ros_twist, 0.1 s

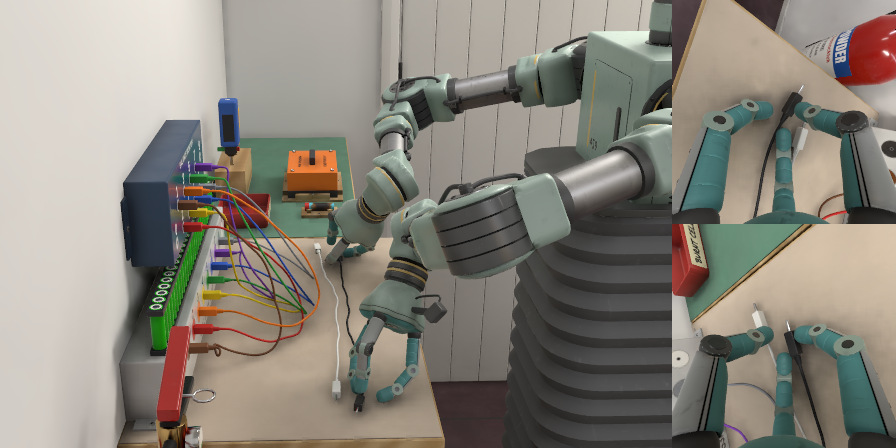R 515 -227 20, 38 -55 -74, -42 61 -67, 27, tips 0 -21 147, 19 10 147, -18 11 146. L 484 249 20, 36 56 -75, 40 63 67, 27, tips 0 21 147, 19 -11 147, -18 -11 146. Base. Camera 549 1194 635, -2 -93 -37, -100 2 0

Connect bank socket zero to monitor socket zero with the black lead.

right_twist: {linear: {x: -0.004, y: -0.002, z: 0.002}, angular: {x: 0.00, y: 0.01, z: -0.17}}
right_gripper: {position: 0.027}
right_thumb: {thumb_x: 0.000, thumb_y: 0.000, thumb_z: 0.000}
right_index: {index_x: 0.000, index_y: 0.000, index_z: 0.000}
right_middle: {middle_x: 0.000, middle_y: 0.000, middle_z: 0.000}
left_twist: {linear: {x: 0.010, y: 0.000, z: 0.001}, angular: {x: 0.01, y: 0.02, z: 0.09}}
left_gripper: {position: 0.029}
left_thumb: {thumb_x: 0.000, thumb_y: 0.000, thumb_z: 0.000}
left_index: {index_x: 0.000, index_y: 0.000, index_z: 0.000}
left_middle: {middle_x: 0.000, middle_y: 0.000, middle_z: 0.000}
cmd_vel: {linear: {x: 0.000, y: 0.000}, angular: {z: 0.00}}
